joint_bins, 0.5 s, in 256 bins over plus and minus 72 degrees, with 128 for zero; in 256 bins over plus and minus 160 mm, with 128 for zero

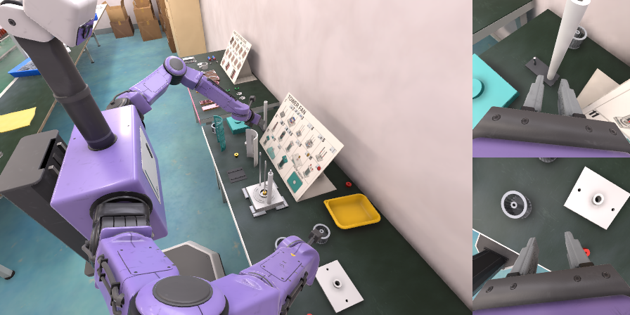R joints 152 50 -3 120 104 33 -18, 443 -336 103, 21 16 -97, 62 -78 0, 48. L joints 108 47 36 88 29 51 93, 655 416 86, 63 37 -68, 50 -86 0, 28. Torso joints 726. Base. Camera 242 -530 812, 19 70 -69, 94 -33 -7

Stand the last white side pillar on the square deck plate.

128 128 128 128 128 128 128 131 121 123 131 115 135 121 125 104 128 128 128 128
